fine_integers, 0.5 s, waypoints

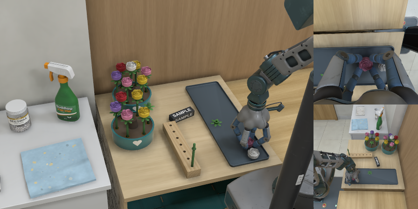R 361 3 29, 0 0 -100, -68 73 0, 34, tips 0 -26 156, 27 0 156, 0 27 157, -27 0 156. Base. Camera -561 643 1059, 74 -24 -63, -29 -96 2
36120,288,2939,11503,-29230,-50,3427,0,-2637,15627,2727,0,15648,0,2690,15670,-2700,0,15643,0,0,0

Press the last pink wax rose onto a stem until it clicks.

36119,286,4519,11504,-29231,-50,1967,0,-1871,15286,1445,0,15071,0,1406,15077,-1433,0,15077,0,1,-1
